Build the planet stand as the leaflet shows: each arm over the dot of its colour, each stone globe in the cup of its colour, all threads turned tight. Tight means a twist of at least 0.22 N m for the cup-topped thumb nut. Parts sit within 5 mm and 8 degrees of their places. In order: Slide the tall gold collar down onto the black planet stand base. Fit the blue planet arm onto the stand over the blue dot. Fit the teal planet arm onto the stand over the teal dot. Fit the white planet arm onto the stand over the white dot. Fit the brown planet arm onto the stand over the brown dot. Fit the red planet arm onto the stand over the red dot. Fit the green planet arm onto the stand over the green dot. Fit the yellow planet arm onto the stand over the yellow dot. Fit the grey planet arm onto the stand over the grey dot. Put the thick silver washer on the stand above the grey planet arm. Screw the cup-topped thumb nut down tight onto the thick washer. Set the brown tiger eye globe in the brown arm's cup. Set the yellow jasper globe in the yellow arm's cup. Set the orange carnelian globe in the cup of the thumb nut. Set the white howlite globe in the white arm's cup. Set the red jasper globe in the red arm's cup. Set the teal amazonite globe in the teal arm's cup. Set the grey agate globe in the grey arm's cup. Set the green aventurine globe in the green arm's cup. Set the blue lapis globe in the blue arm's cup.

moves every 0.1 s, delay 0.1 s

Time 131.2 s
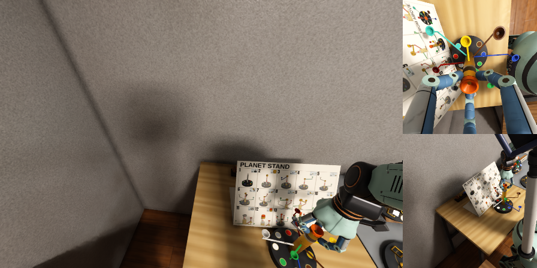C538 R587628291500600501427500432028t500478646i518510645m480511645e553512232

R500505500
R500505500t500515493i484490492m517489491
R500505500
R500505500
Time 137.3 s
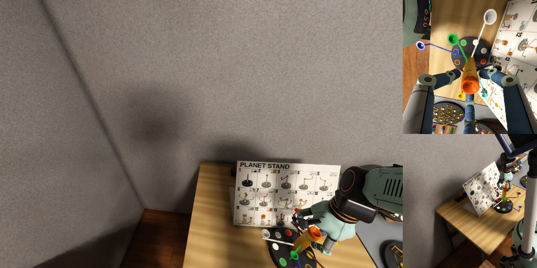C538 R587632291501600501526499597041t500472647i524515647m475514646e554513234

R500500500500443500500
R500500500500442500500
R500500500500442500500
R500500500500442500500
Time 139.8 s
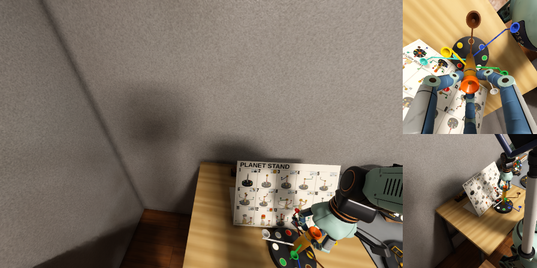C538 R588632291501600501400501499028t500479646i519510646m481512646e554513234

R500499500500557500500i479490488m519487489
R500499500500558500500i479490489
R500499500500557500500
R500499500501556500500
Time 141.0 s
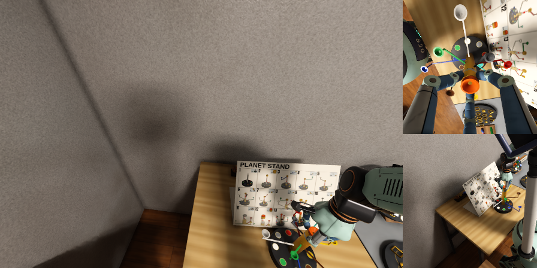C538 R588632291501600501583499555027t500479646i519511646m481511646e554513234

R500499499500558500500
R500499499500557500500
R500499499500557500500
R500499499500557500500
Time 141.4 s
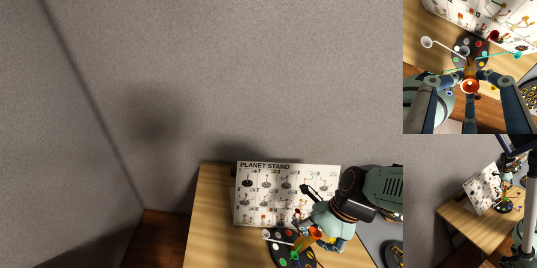C538 R588632291500600501596500473027t500479646i519511646m481511646e554513234

R500499499500557500500
R500499499500557500500
R500499499500557499500
R500499499500557499500
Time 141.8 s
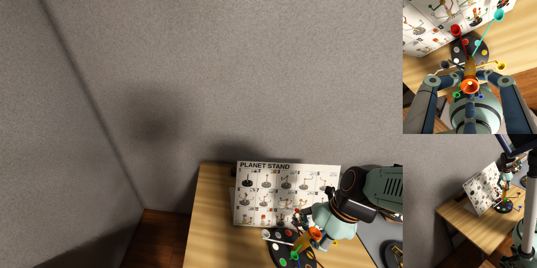C538 R588632291500600501542501409027t500479646i519510646m481511646e554513234

R500499499500552500500
R500499499500533500500
hold
R500499500500502500500
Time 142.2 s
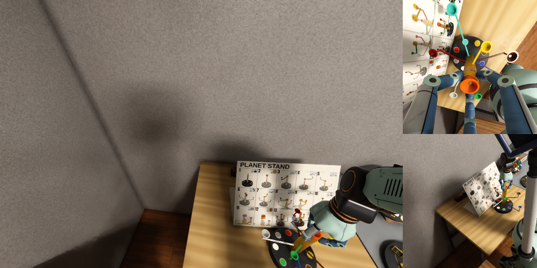C538 R588632291501600501473501404027t500479646i519510646m481511646e554513234

hold
Rt500512495i484493493m514490493
R500499499500498500500t500504498i494497498m505496498
R500499499500497500500t500499500i501500500m499500500
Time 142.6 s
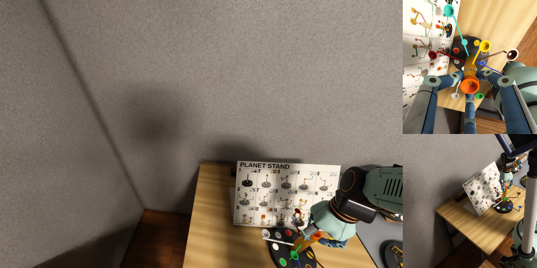C538 R588632291500600501471501404027t500479646i519511646m481511646e554513234

R499500500500493500500t500497500i503501500m498502500
R500500500500486500500t500496500i504503500m496503500
R500500500500468500500t500494500i505503500m495504500
R500500500500451500500
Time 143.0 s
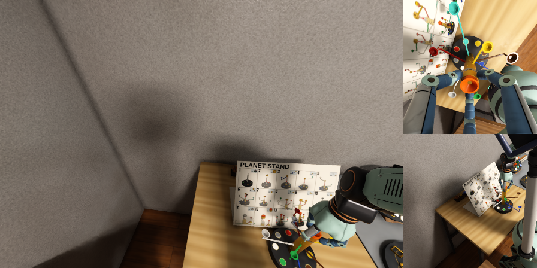C538 R588632291500600501483501402034t500475647i521512647m478512646e554513234

R500500500499444500500t500498500m498501500
R500500500499443500500
R500500500500442501500
R500500500500442501500
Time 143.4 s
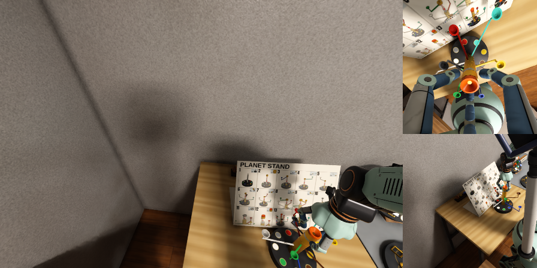C538 R588632291501600500558500418042t500471647i525514647m475515647e554513234

R500500500500442500500
R499500500500443500500
R500500500500443500500
R500500500500442501500
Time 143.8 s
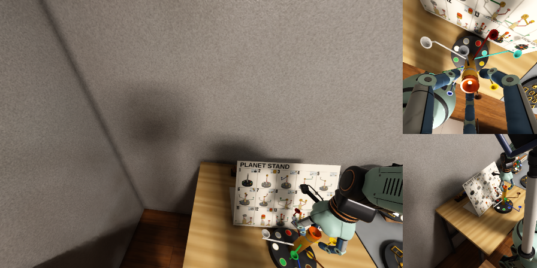C538 R588632291500600500600500492042t500471647i525514647m475514647e554513234

R500500500500442501500
R500500500500442500500
R500500499500442500500
R500500500500442500500
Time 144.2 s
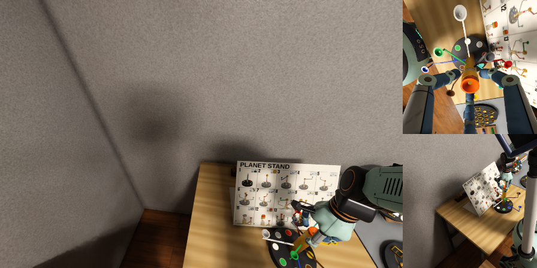C538 R588632291500600500571499571042t500471647i525514647m475514647e554513234

R500500500500442500500
R500500500500443500500
R500500500500443501500
R500500500500443501500
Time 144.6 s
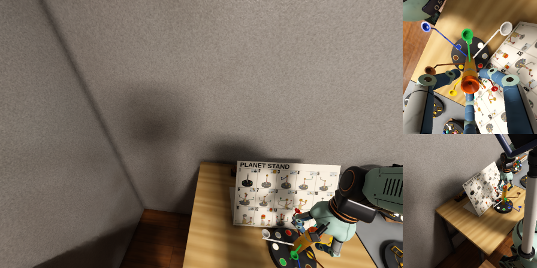C538 R588632291500600501491499600042t500471647i525514647m475514647e554513234

R500500500500442500500
R500500500500442500500
R500500500500442500500
R500500500500443500500
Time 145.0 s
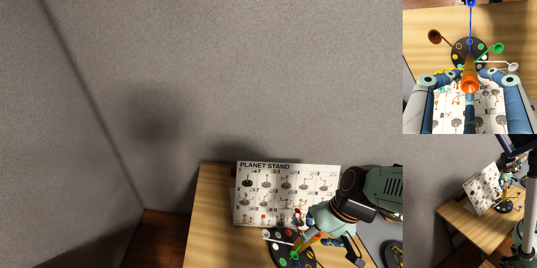C538 R588632291500600500418500557042t500471647i525514647m475514647e554513234

R500500500500442500500
R500500500500442500500
R500500500500442500500
R500500500500446500500
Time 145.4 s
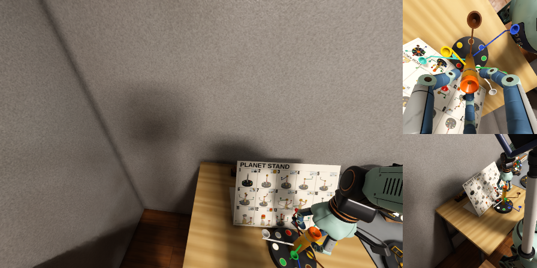C538 R588632291500600500403500475042t500471647i525514647m475514647e554513234

R500500500500466500500
hold
hold
hold
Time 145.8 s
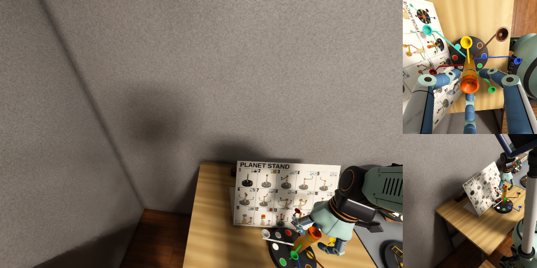C538 R588632291501600500429501430042t500471647i525514647m475514647e554513234

Rt500511500i490494500m510494500
R500499500500501500500t500505499i494497498m505497499
R500499500500503500500t500504500i496498500m503498500
R500500500500505500500t500503499i498499499m502499499
R500500500500510500500t500510497i490494496m510494496
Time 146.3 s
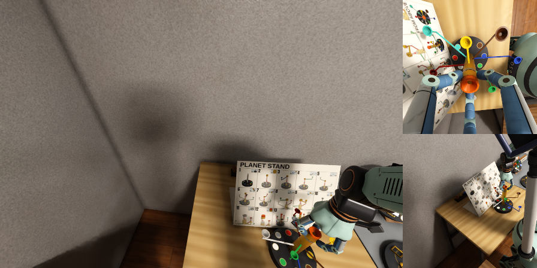C538 R588632291501600500427501431032t500476647i520512646m479512647e554513234

R500500500500519500500t500515494i482490492m518490492
R500500500500535500500t500518492i479488489m521488489
R500500499500549500500m519488489
R500499499500556500500
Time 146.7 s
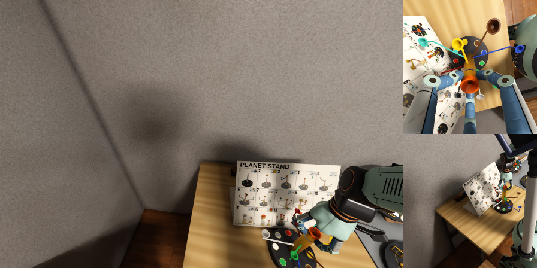C538 R588632291500600500410500457028t500478647i519510646m482511646e554513235

R500499500500558500500
R500499500500557500500i480490489
R500499499500557500500
R500499499500558500500
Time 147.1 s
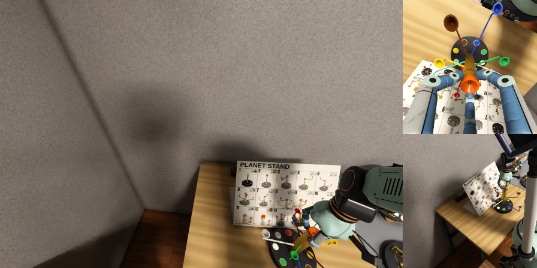C538 R588632291500600501408500539027t500479646i519510646m482511646e554513235

R500499500500557500500
R500499500500556500500
R500499500499557500500
R500499500499558500500
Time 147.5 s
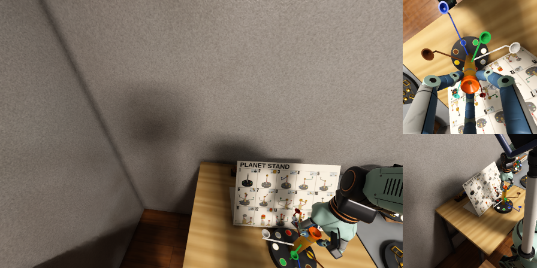C538 R588632291500600501470499595027t500479646i519511646m481511646e554513234

R500499500500557499500
R500499499500556499500m518487489
R500499499500557500500
R500499500500557500500
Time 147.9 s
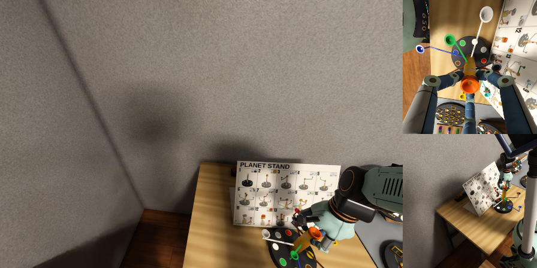C538 R588632291500600500553499585027t500479646i519511646m482511646e554513235

R500499499500557500500
R500499499500558500500
R500499499500557500500
R500499499500557499500
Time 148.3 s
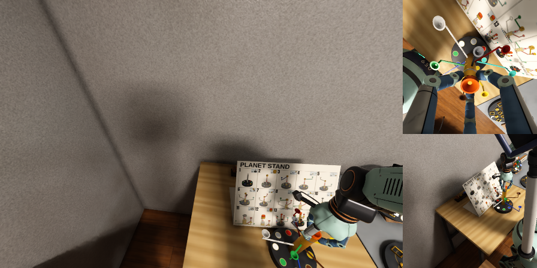C538 R588632291500600501599500516027t500479646i519510646m481511646e554513235

R500499499500557499500
R500499499500557500500
R500499499500557500500
R500499499499557500500
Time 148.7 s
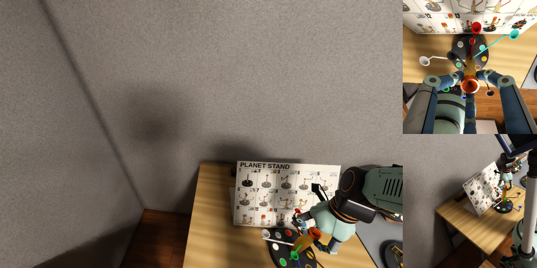C538 R588632291500600501577500436027t500479646i519510646m482511646e554513234

R500499499500557500500
R500499499500558500500
R500499499500554500500
R500499500499533500500
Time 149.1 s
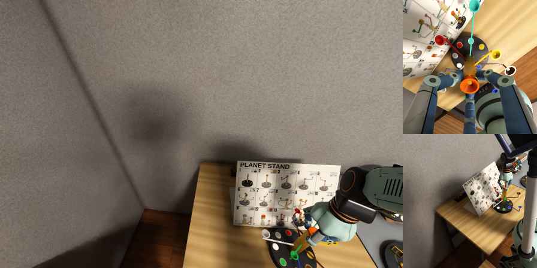C538 R588632291500600501501501400027t500478647i519510646m481511646e554513234

R499499500499512500500
R499499499500502500500
hold
Rt500513495i484493493m514490493
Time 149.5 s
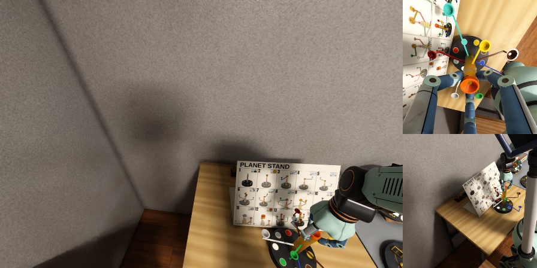C538 R588632291500600500471500404027t500479646i519510646m481511646e554513235

R500499500500499500500t500504498i494497498m505496498
R500499500500497500500t500499500i501501500m499501500
R500499500500492500500t500497500i503501500m497502500
R500500500500485500500t500496500i504502500m496503500
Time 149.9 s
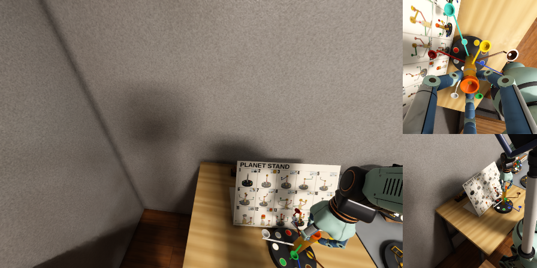C538 R588632291500600501473501404029t500477647i519511647m480511647e554513235

R500500500500469500500t500494500i505503500m495503500
R500500500500452500500t500496500m497502500
R500500500500444500500
R500500500500443500500
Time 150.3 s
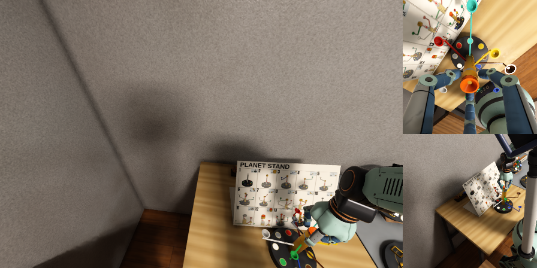C538 R588632291500600501519500402041t500471647i524514647m476514647e554513235

R500500500500442501500
R500500500500442501500
R500500500500443500500
R500500500500442500500
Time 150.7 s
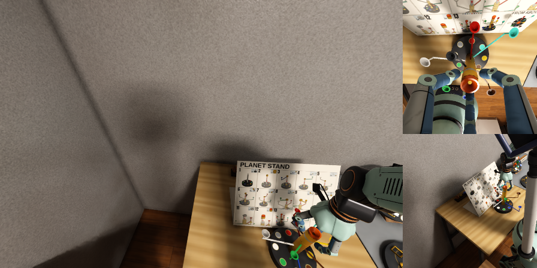C538 R588632291500600500587500451042t500471647i525514647m475514646e554513235

R500500500500443501500
R500500500500442501500
R500500500501443500500
R500500500501442500500
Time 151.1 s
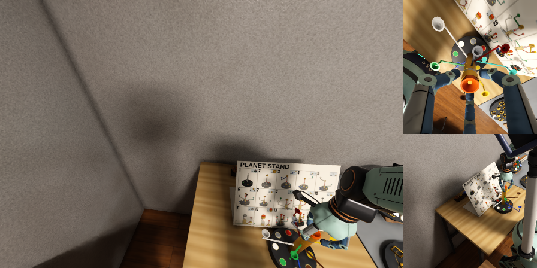C538 R588632291500600500594500534042t500471647i525514647m475514646e554513235

R500500499500442500500
R500500500500442500500
R500500500500443500500
R500500500500443500500
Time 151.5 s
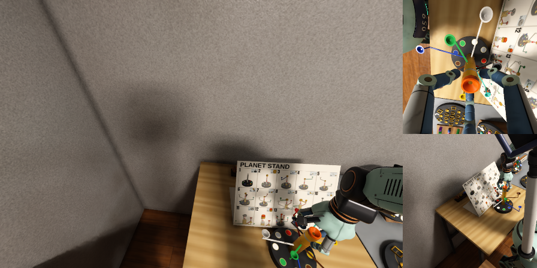C538 R588632291500600501534499594042t500471647i525514647m475514646e554513234

R500500500500442500500
R500500500500442500500
R500500500500442500500
R500500500500442500500
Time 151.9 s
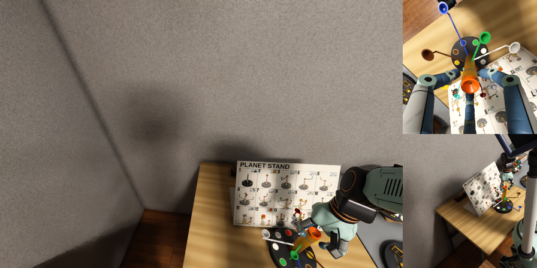C538 R588632291500600501451499587042t500471647i525514647m475514646e554513234

R500500500500442500500
R500500500500442500500
R500500500500442500500
R500500500500442500500
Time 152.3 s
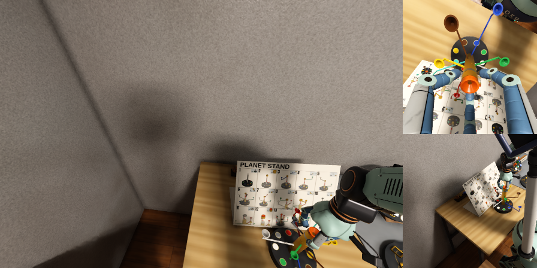C538 R588632291500600501402500518042t500471647i525514647m475514646e554513235

R500500500500442500500
R500500500500446500500
R500500500500466500500
R500500500500488500500
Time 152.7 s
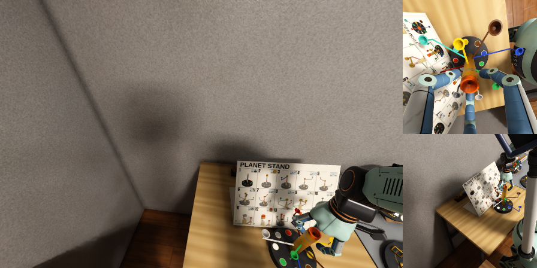C538 R588632291500600500422500438042t500471647i525514647m475514646e554513235

hold
hold
Rt500507500i494497500m505497500
R500500500500502500500t500503499i498499499m502499499
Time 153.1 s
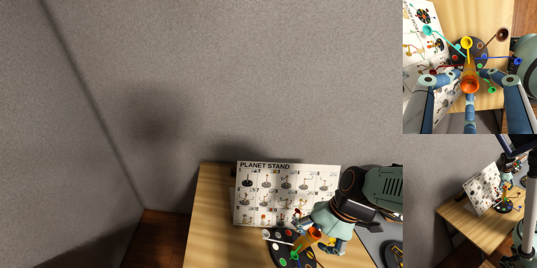C538 R588632291500600500429500430042t500471647i525514647m475514646e554513235

R500500500500503500500t500507498i491495497m509495497
R500500500500505500500t500505500i495497500m504498500
R500500500500511500500t500501501i497498501m500500501
R500500500500519500500t500502499i498499499m502498499
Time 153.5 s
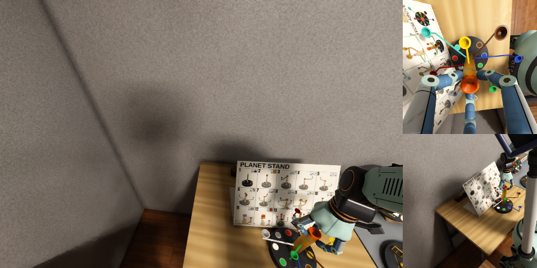C538 R588632291500600500424500435031t500477647i520511646m480512646e554513235

R500501500500535500500t500508496i490495495m510493495
R500501500500549500500t500511495i487494493m513491493
R500500500500556500500i486494493m513491493
R500499500500557500500t500511495i485493492m515491492
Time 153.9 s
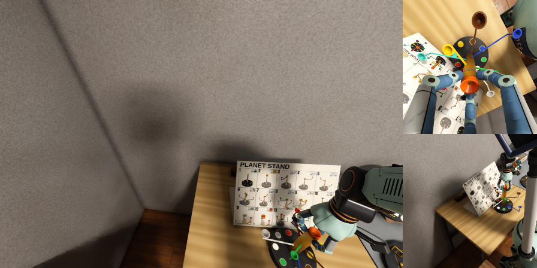C538 R588632291500600500401500487029t500478646i519510646m481512645e554513235

R500499500500557500500t500513494i483492491m516490491
R500499500500557500500i482492491m517489491
R500499500500557500500
R500499500500558500500
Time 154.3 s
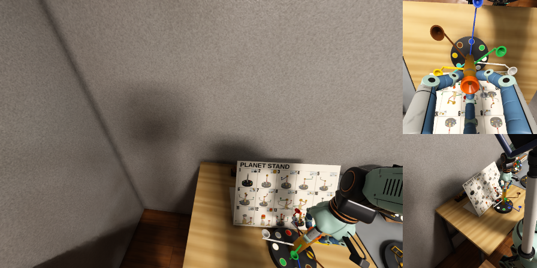C538 R588632291500600501426499567028t500478646i519510645m481512645e554513235

R500499500500557500500
R500499500499557500500
R500499500499557500500
R500499500500557500500
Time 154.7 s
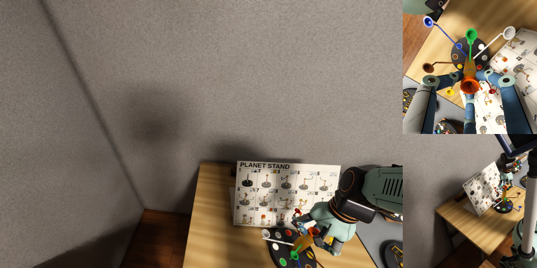C538 R588633291500600500502500600028t500478646i519511645m481511645e554513235

R500499500500557500500
R500499500500557500500
R500499500500558500500
R500499499500558500500
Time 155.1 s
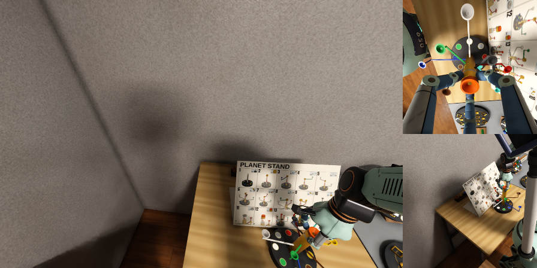C538 R588633291500600501577500564028t500478646i519510645m481511645e554513235

R500499499500557500500
R500499499500557500500
R500499499500557500500
R500499499499557500500
